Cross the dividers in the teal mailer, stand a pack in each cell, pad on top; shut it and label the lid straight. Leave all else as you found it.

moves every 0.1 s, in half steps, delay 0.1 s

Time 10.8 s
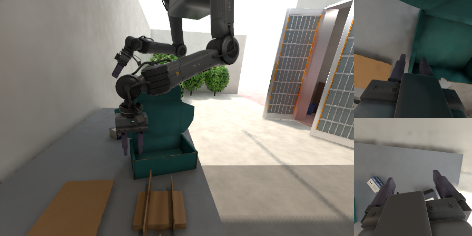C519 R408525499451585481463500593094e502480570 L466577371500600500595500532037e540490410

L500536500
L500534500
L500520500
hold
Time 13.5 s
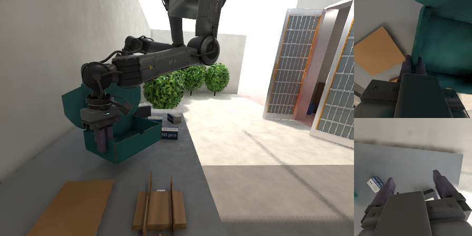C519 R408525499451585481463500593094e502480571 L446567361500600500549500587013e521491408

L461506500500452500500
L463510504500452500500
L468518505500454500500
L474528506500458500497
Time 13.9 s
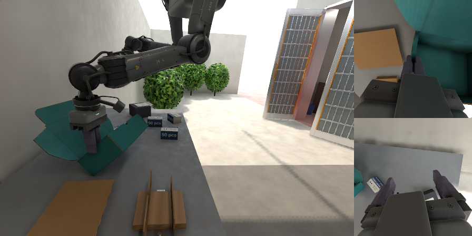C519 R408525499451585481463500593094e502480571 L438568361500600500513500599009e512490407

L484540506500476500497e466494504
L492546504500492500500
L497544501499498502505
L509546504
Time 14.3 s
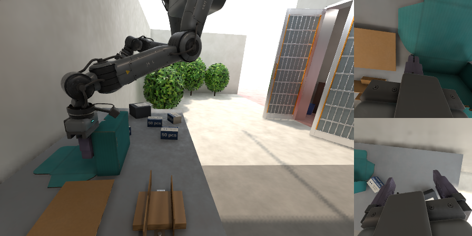C519 R408525499451585480463500593094e502480571 L432574361500600500493500600002e504487406

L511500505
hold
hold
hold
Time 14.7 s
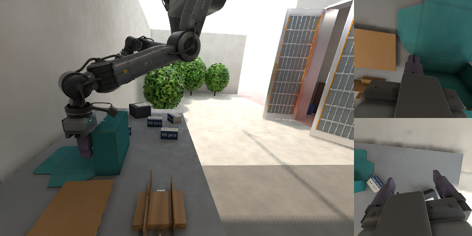C519 R409526500451585481463500593094e502481570 L433574362501600500493500600003e504488406

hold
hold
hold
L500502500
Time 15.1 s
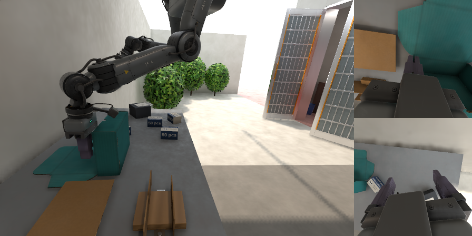C519 R408525499451585480463500593094e502480570 L432574362500600500493500600003e505488406

L502500501501500496529
L503498502501500484500
L502496501501498477500
L503494499504498473500
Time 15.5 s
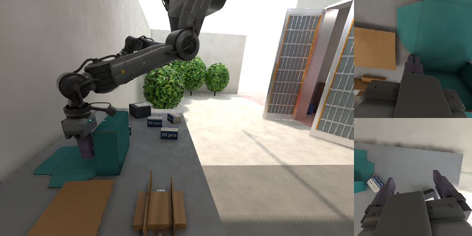C519 R408525500451585481463500593094e502480570 L433574362508600501493500600010e503487404

L507494500502498472500
L506494502502498472500
L506496502502498472500
L509496501504498473500
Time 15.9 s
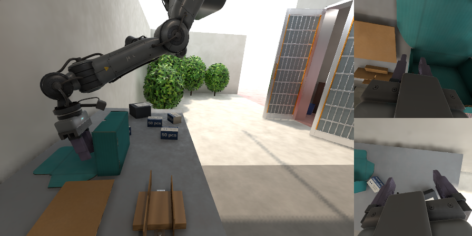C519 R408525500451585481463500593094e502480570 L434573362530595503491500600032e490481396

L518498502502498475500
L527502504502500479500
L531508504502500482500
L534510504501500484500
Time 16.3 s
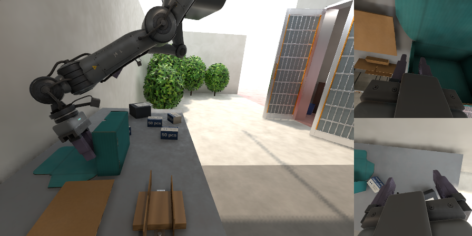C519 R408525499451585481463500593094e502480570 L438573363544590505490500600032e484477394

L528508502502500487500
hold
hold
L500500500500500500474
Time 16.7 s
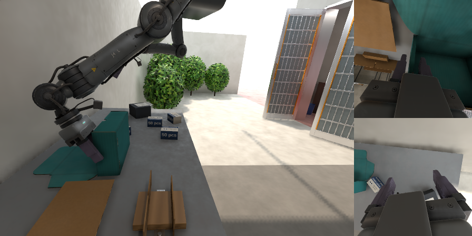C519 R408525499451585481463500593094e502480570 L443574363551586506490499600032e481474392

hold
hold
hold
hold
hold
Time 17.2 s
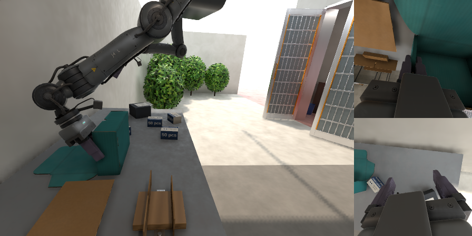C519 R408525499451585481463500593094e502480570 L443574363551586506490499600013e481474392

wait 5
L499502502e505500496
Le510502490
hold
Le506498487
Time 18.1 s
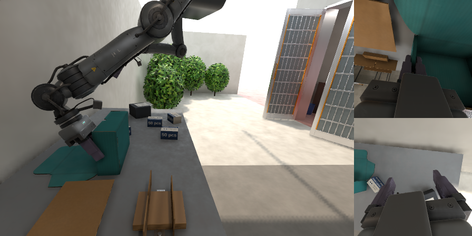C519 R408525499451585480463500593094e502480570 L443574364551586506490499600013e482474391

Le501494481
Le495490482
Le487484484
L501502503499500502500e495490487
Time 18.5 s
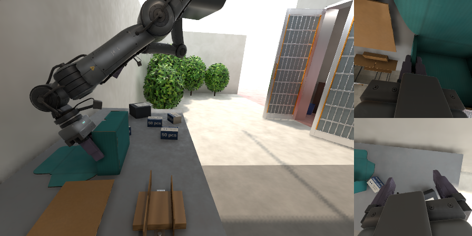C519 R408525499451585480463500593094e502480570 L443574364551586506490499600013e482473388

L504500512500500507500e529518496
L509496516499500516500e569546509
L519490511498500525500e601558518
L525488502497498532500
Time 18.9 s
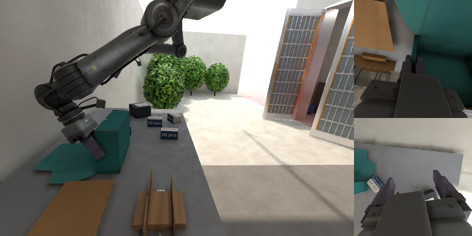C519 R408525500451585481463500593094e502480570 L444574366544590505491500600013e493480388

L527488499496498534500
L524488500496500534500
L525490502496500534500
L525494502496500534500
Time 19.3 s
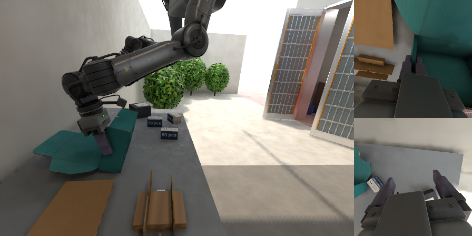C519 R408525499451585480463500593094e502480570 L449571366523597502490500599013e511487393

L526496501496500534500
L526496501498500535500
L525498502498500535500
L525500502496500534500e598484487
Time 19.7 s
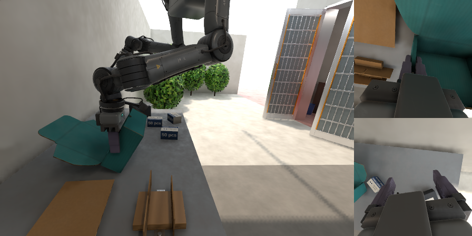C519 R408525499451585480463500593094e502480570 L455570366493600499489500599013e537488397

L525502505496502534500e596476481
L527504504498502535500
L524506504498500535500
L524508504496500534500
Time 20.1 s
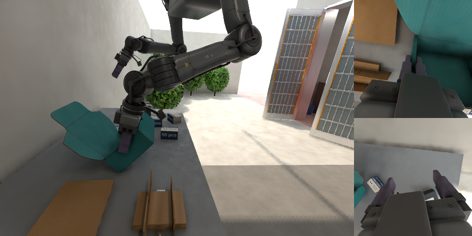C519 R408525499451585480463500593094e502480570 L460570367471596497490500600013e553484394

L523508501496500534500
L524510500496500534500
L523510501495500535500
L522512503495500535500
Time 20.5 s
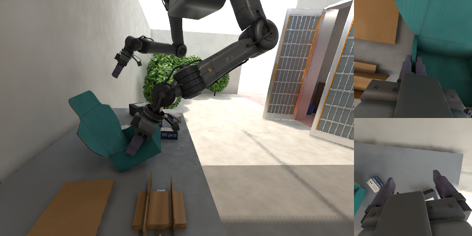C519 R408525499451585480463500593094e502480570 L466572368445583494490501600013e567479400

L522514503498500535500
L519514501498500535500
L518516502497500532500
L515516503497500529500
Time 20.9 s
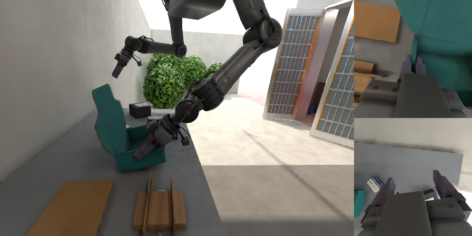C519 R408525499451585480463500593094e502480571 L470575368427568492490500599013e570478403

L513516502496500527500
L509512501498500521500
L504506501499500512500
L500502500
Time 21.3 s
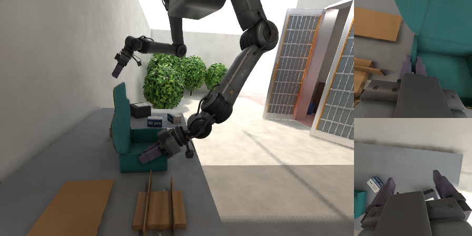C519 R408525499451585481463500593094e502480571 L473578369415552491490501599013e568480404

hold
hold
L478500497
L452500492
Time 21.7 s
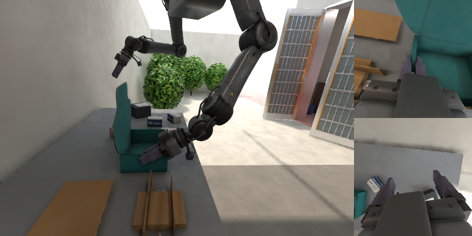C519 R408525499451585481463500593094e502480571 L473579368414551491490501599013e567480404

L437498489500502500500
L438498492
L442498489
L441500491
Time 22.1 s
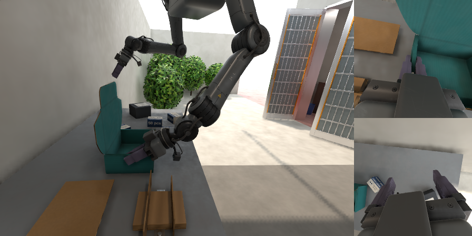C519 R408525499451585481463500593094e502480571 L458578366414551492491500600013e558484400

L439500490500502500500
L439500490
L440498488
L441500491498500499500
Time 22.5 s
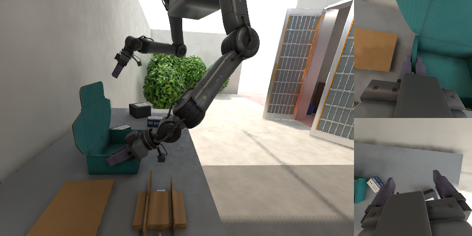C519 R408525499451585481463500593094e502480571 L447578364414551493492500600013e550486398

L444500490
L449500489498502499500
L452500492
L455502491
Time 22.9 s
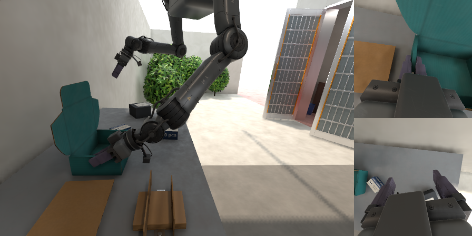C519 R408525499451585481463500593094e502480571 L435578362414551494493500600013e540488395

L457502492500500500500
L461500493
L475500495
hold
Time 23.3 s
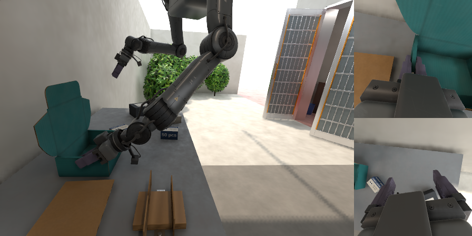C519 R408525499451585481463500593094e502480571 L425578361414551494494500600013e530488392

hold
hold
L500500500498502499521
hold
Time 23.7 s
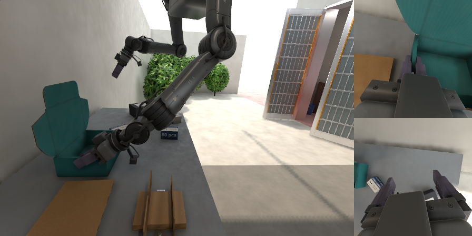C519 R408525499451585481463500593094e502480571 L425579361414551495494500600013e530488392

hold
L502500501500500500500
hold
L500500500
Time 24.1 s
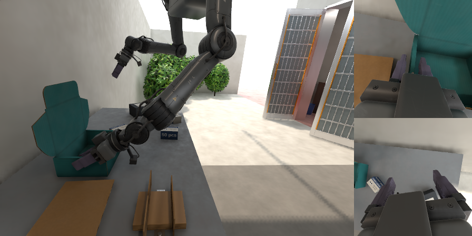C519 R408525499451585481463500593094e502480571 L426579361414551495494500600034e531488392

L501496498
L513478499
L526458501
L532448500501498498500
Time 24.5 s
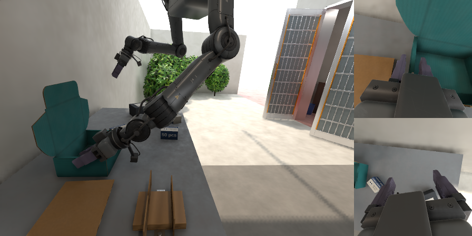C519 R408525499451585480463500593094e502480570 L428574361414551495494501600034e537488393

L531446497504492498500
L537460484511480491500
L546480471518470484500
L549492463524460480500
